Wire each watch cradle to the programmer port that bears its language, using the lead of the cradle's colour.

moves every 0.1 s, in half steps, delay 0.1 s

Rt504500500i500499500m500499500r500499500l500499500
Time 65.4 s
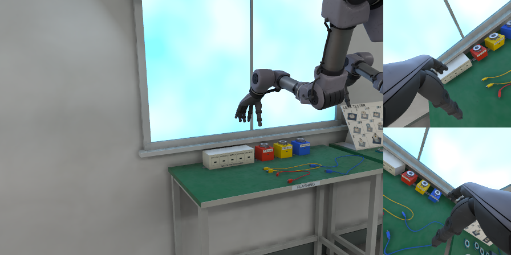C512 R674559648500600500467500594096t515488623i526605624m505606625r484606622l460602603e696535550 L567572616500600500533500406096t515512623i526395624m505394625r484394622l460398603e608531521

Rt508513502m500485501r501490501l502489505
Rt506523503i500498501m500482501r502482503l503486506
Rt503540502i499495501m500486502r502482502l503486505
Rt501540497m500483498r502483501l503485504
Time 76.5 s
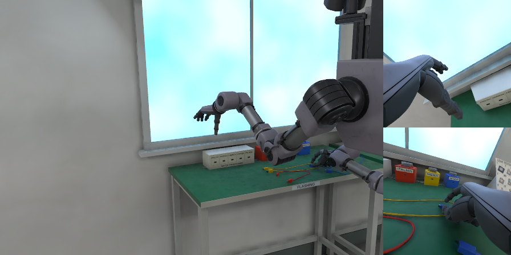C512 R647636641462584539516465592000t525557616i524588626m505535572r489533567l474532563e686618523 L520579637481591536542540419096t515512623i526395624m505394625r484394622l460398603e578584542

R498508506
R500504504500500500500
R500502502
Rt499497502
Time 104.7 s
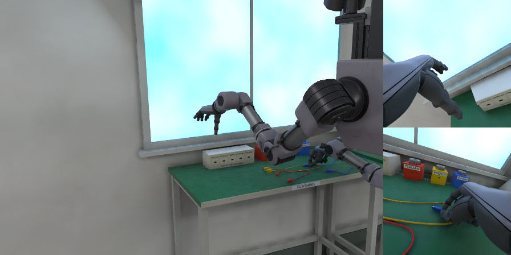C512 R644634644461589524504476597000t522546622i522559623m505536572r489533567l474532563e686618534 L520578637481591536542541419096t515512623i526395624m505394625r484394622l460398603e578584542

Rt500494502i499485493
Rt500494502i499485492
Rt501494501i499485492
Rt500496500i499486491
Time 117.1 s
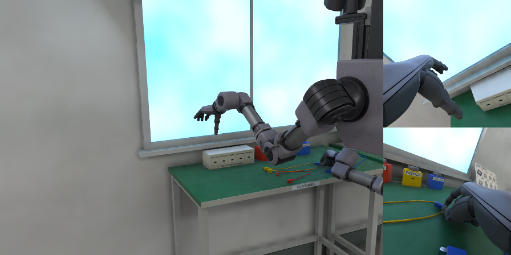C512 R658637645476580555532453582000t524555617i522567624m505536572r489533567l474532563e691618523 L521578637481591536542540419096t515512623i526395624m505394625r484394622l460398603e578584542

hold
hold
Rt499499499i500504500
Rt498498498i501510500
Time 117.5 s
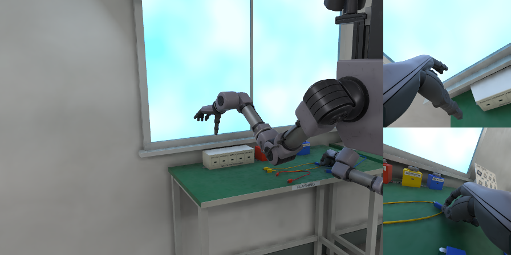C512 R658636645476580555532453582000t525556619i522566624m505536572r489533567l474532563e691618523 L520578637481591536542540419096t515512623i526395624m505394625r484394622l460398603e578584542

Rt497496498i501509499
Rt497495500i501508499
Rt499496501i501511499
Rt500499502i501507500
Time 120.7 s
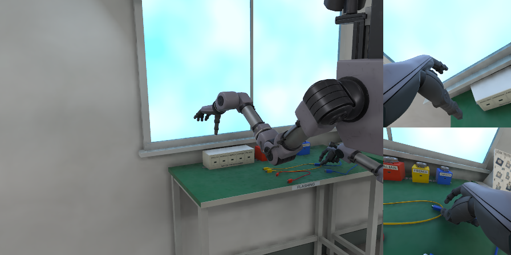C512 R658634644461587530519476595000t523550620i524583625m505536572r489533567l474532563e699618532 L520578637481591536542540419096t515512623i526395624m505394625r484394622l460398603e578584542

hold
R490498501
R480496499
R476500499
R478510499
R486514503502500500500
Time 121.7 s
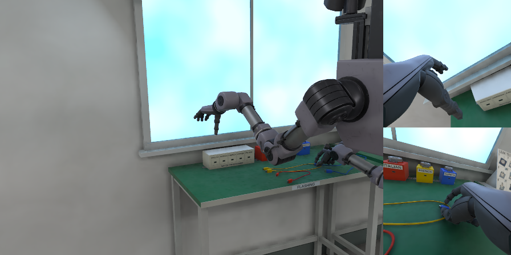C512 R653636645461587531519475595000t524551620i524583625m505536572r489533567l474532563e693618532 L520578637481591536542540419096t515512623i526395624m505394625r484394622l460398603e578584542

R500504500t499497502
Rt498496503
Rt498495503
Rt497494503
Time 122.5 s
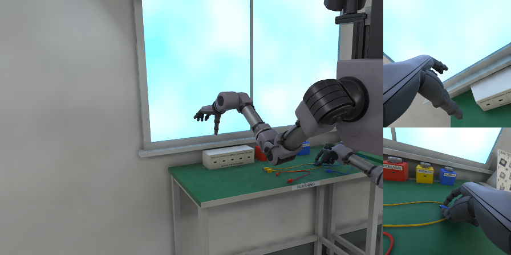C512 R653635646461587531519475595000t523551620i523577626m505536572r489533567l474532563e693618532 L520579637481591536542540419096t515512623i526395624m505394625r484394622l460398603e578584542

Rt499500500i499483496
Rt500500499i499484496
Ri499484495
Rt501503499
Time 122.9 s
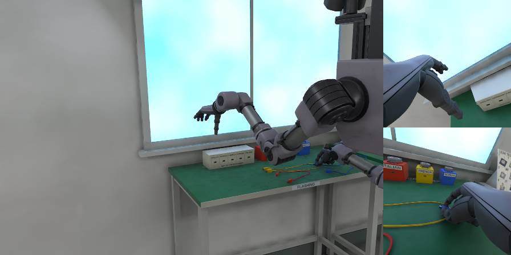C512 R653635646461587531519475595000t523550620i522568625m505536572r489533567l474532563e693618532 L520578637481591536542541419096t515512623i526395624m505394625r484394622l460398603e578584542

Rt501505499
Rt501508499
Rt501510498
Rt501511496
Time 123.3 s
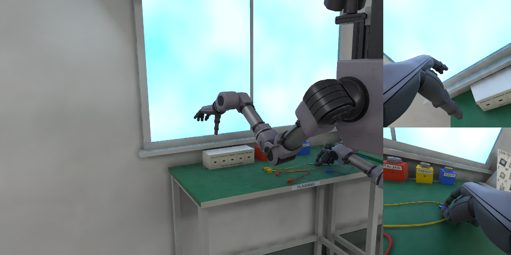C512 R653635646461587531519475595000t524550621i522567625m505536572r489533567l474532563e693618532 L521578637481591536542540419096t515512623i526395624m505394625r484394622l460398603e578584542

hold
hold
R500500500
R500494500
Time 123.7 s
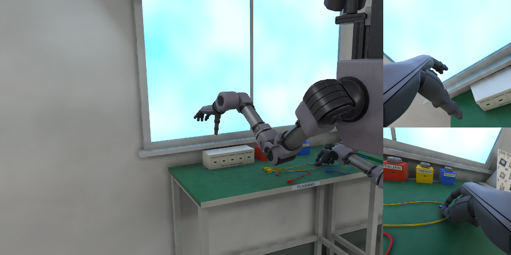C512 R653635646461587531519475595000t524552621i522569625m505536572r489533567l474532563e693618532 L520579637481591536542540419096t515512623i526395624m505394625r484394622l460398603e578584542

R504488500
R508488500
R514494499
R516498499
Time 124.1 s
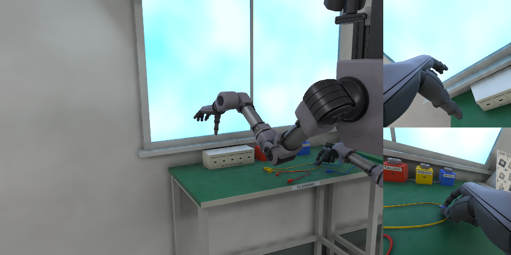C512 R654634646461587530519475595000t524551621i522569625m505536572r489533567l474532563e694618533 L520578637481591536542540419096t515512623i526395624m505394625r484394622l460398603e578584542

R512502499
R506506500
hold
hold
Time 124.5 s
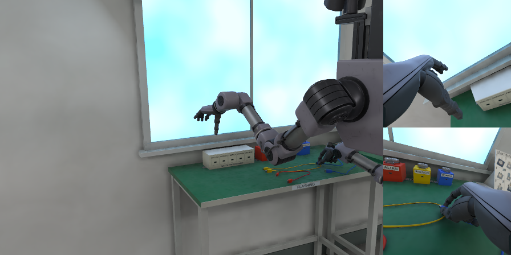C512 R656634646461587530519475595000t524551621i522569625m505536572r489533567l474532563e697618533 L520578637481591536542540419096t515512623i526395624m505394625r484394622l460398603e578584542

hold
Rt499499499i501508500
Rt498498499i501513501
Ri501513501
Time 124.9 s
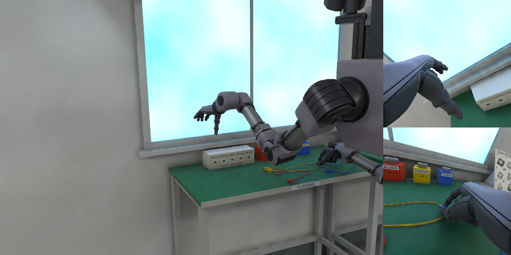C512 R656634646461587530519475595000t524551621i523570625m505536572r489533567l474532563e697618533 L520578637481591536542540419096t515512623i526395624m505394625r484394622l460398603e578584542

Ri501513499
Rt500499500i501506499
Ri500502500
Ri500498501
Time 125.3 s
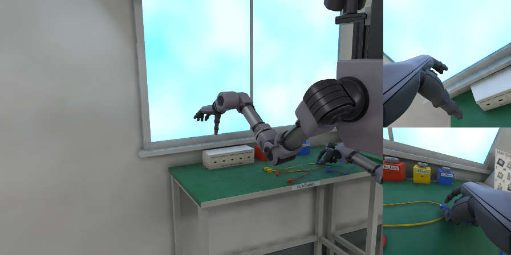C512 R656634645461587530519475595000t522549620i524586625m505536572r489533567l474532563e697618532 L520578637481591536542540419096t515512623i526395624m505394625r484394622l460398603e578584542

Rt501500500
Ri500499500
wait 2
R502500496
R506498494502500498500
R512500491506500496500
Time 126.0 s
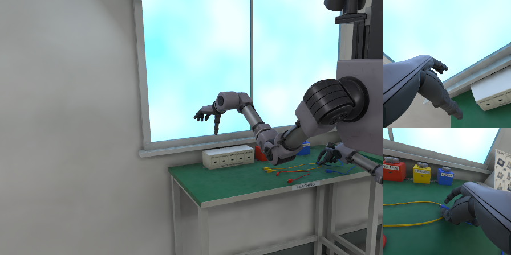C512 R656634645461587530519475595000t523549620i524584626m505536572r489533567l474532563e697618532 L520578637481591536542540419096t515512623i526395624m505394625r484394622l460398603e578584542

R514502493508500494500
R514504493510500493500
R512504495510500493500
hold
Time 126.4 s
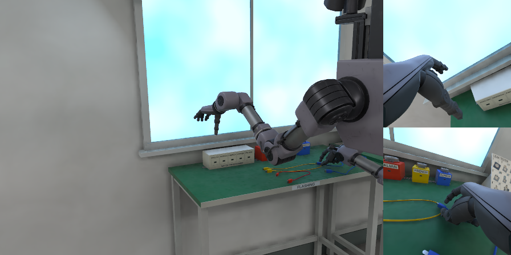C512 R659634644465587535518470594000t523549620i524584626m505536572r489533567l474532563e699618529 L520578637481591536542540419096t515512623i526395624m505394625r484394622l460398603e578584542

R502500500
hold
hold
R500502500500510500500
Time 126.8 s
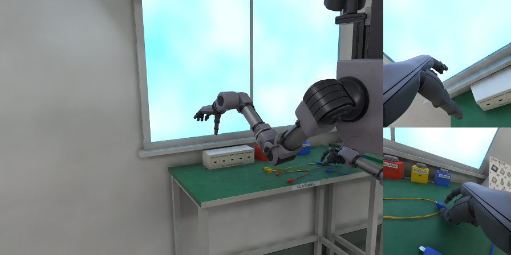C512 R660635644466587537517467593000t523549620i524584626m505536572r489533567l474532563e699618528 L520578637481591536542540419096t515512623i526395624m505394625r484394622l460398603e578584542

R498502502498518500500
R494504504498524500500
R492502506498524500500
R496504504498516500500
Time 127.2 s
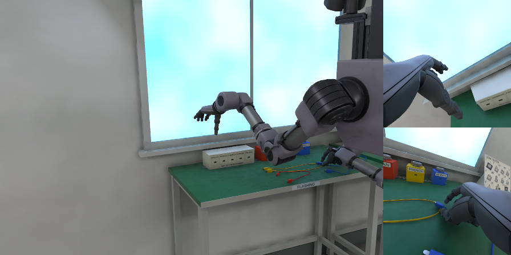C512 R660635644470587539527468591000t523549620i524584626m505536572r489533567l474532563e694618528 L520578637481591536542540419096t515512623i526395624m505394625r484394622l460398603e578584542

R498502506
R502502504
hold
Rt499500500
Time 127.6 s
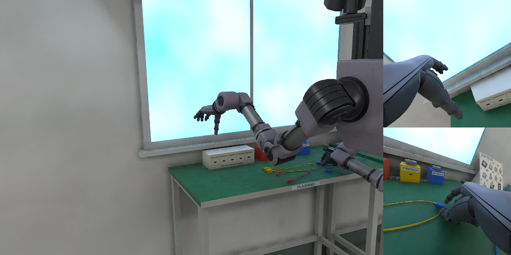C512 R659635645473587541534469589000t524549620i524584626m505536572r489533567l474532563e690618528 L520579637481591536542540419096t515512623i526395624m505394625r484394622l460398603e578584542

hold
Rt498499500
hold
R500502500t499499500
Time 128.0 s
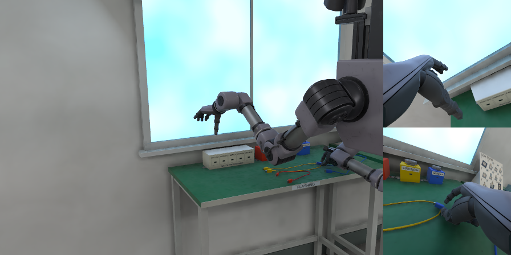C512 R659636645473587541533469589000t523550619i524584626m505536572r489533567l474532563e690618528 L520578637481591536542540419096t515512623i526395624m505394625r484394622l460398603e578584542

Rt500499500
R500502500500502500500t501499501
Rt502499501
R500502500
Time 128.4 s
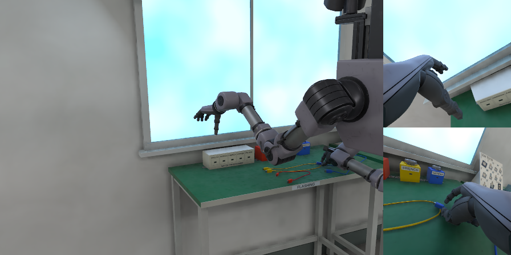C512 R659636645473587541534469589000t523550619i524584626m505536572r489533567l474532563e690618528 L520578637481591536542540419096t515512623i526395624m505394625r484394622l460398603e578584542

hold
hold
Rt498492503i499486500
Rt497489504i499492502
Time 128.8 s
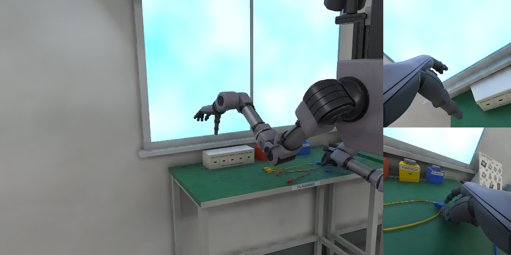C512 R659636645473587541534469589000t525551619i524584626m505536572r489533567l474532563e690618528 L520578637481591536542540419096t515512623i526395624m505394625r484394622l460398603e578584542

Rt495486505i498483498
Rt495484505i499483496
Rt494484506i499483496
Rt495485505i499484494
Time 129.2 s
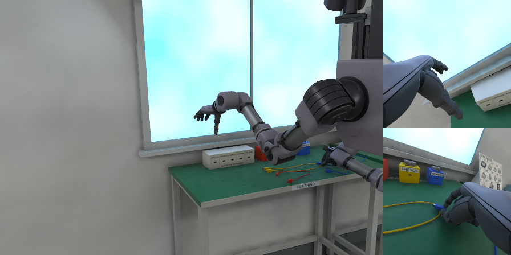C512 R659635646473587542534468588000t522546621i522564624m505536572r489533567l474532563e690618528 L520578637481591536542541419096t515512623i526395624m505394625r484394622l460398603e578584542

Rt497488505i499484494
Rt498491504i499484494
Rt500496503i499485493
Rt501499501i499485492
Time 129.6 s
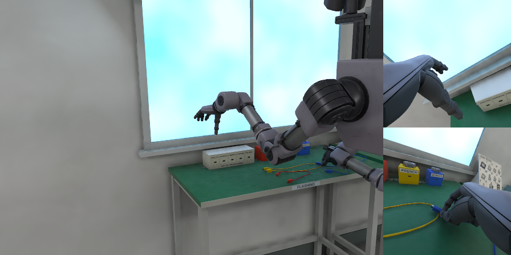C512 R660634646473587542534468588000t522543623i521553621m505536572r489533567l474532563e690618528 L521578638481591536542541419096t515512623i526395624m505394625r484394622l460398603e578584542

Rt501499500i499486492
Ri499486492
Ri499486492
Rt498500500i499486491
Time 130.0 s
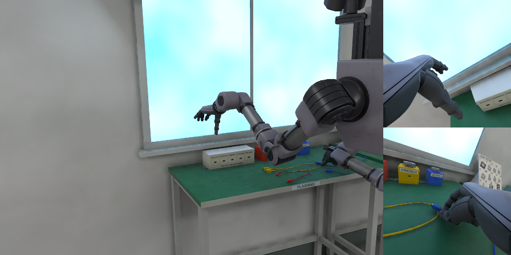C512 R660634646473587542534468588000t524543623i521551620m505536572r489533567l474532563e690618528 L521578638481591536542541419096t515512623i526395624m505394625r484394622l460398603e578584542

Rt497501500i499486491
Rt496501500
Rt495501500i499486491
Rt494502500
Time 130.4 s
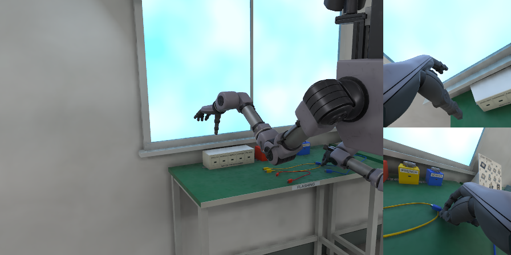C512 R660634646473587542534468588000t523542623i521550619m505536572r489533567l474532563e690618528 L521578638481591536542541419096t515512623i526395624m505394625r484394622l460398603e578584542

Rt494502499
R500514492t494502499
R500508492
R500498492t497502500i499486491
R500484494t500502500
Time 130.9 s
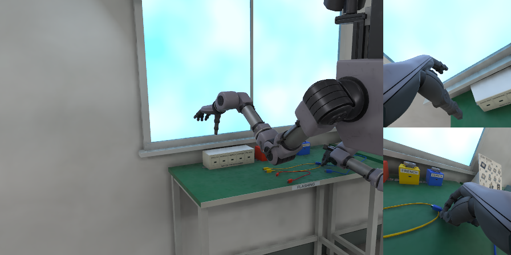C512 R659634646473587542534468588000t522541623i521550618m505536572r489533567l474532563e690618528 L520578638481591536542541419096t515512623i526395624m505394625r484394622l460398603e578584542

R500472498t501503499i499486491
R500460502t502506498i499488491
R500462502
R500472500
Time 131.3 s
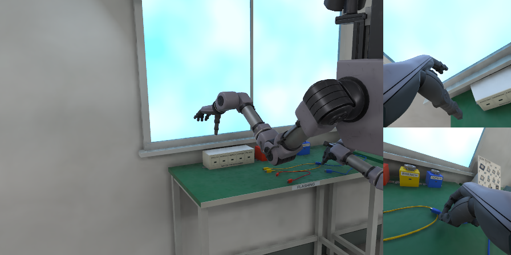C512 R659629645473587541534469589000t521536625i520545616m505536572r489533567l474532563e689618529 L520578637481591536542540419096t515512623i526395624m505394625r484394622l460398603e578584542

R500484500i499490492
R500494500i499490492
Ri499490492
Ri499490492
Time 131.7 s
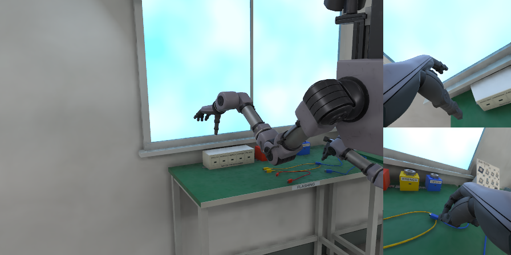C512 R659625645473587541534469589000t521535625i520543614m505536572r489533567l474532563e688618531 L520578637481591536542540419096t515512623i526395624m505394625r484394622l460398603e578584542

Ri499490492
Rt501507499i499493495
Rt500496501i501508506m500501500
Rt498476502i503535515m500504501r500502500l500501499
Rt495460499i505555511m500505501r500505499l499503499
Rt495459497i505551503m500506502r499506499l499504498
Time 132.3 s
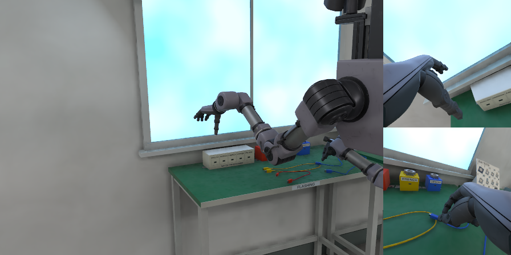C512 R659625645473587541534469589002t520529627i521554622m505537573r489533567l474532562e688618531 L520578637481591536542540419096t515512623i526395624m505394625r484394622l460398603e578584542

Rr500505499l499504498
Rm500503501
Rm500501500l500502499
Rl500501500
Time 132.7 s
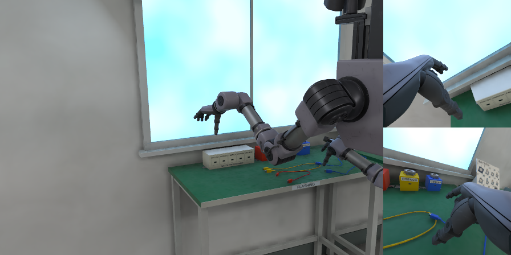C512 R659625645473587541534469589069t515489623i526604625m505543574r489540566l473537560e688618531 L520578637481591536542540419096t515512623i526395624m505394625r484394622l460398603e578584542

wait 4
R510494491498504500500t500508502i500495501
R521486481496508500500t500512502i499492501
R538476464494518502500t500514501i499490500
R555472449490526503500t500512496i499490500
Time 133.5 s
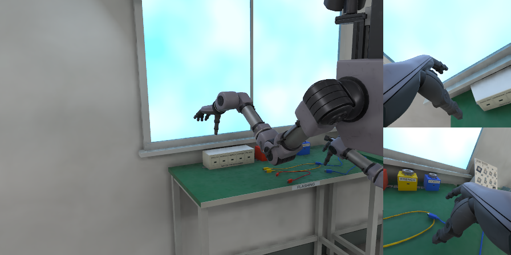C512 R661624644474588541537470588062t515494624i525600626m505543574r489540566l473538560e689618530 L520578637481591536542540419096t515512623i526395624m505394625r484394622l460398603e578584542

R569472436488532505500t500511491i499490496
R576476430486536505500t500510487i499490491
R578484428486538505500t500510487i500490487
R578494428484538503500t500510492i500491488
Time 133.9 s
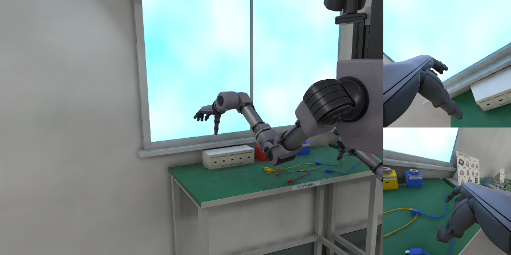C512 R675618631480590539555478580038t516511616i524585622m505543574r489540566l473538560e694618524 L520578637481591536542540419096t515512623i526395624m505394625r484394622l460398603e578584542

R574504432486534503500t500510497i499491493
R567508440488530503500t500510499i499490497
R550510455490524503500t500511500i499490500
R533510472492516500500i499490500
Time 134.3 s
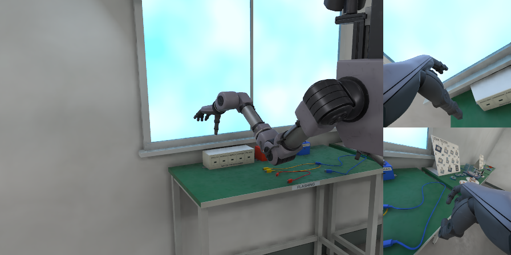C512 R690618617486593535574486566020t516523609i523573610m505543574r489540566l473538560e705617517 L520578637481591536542540419096t515512623i526395624m505394625r484394622l460398603e578584542

R515506487496508500500t500501499i500496498m500500499r500500499l500500499
Rt500492500i500499500m500501500r500501500l500499500
Rt500495500i500498500m500500501l500500501
Rt500501500m500500501r500500501l500500501
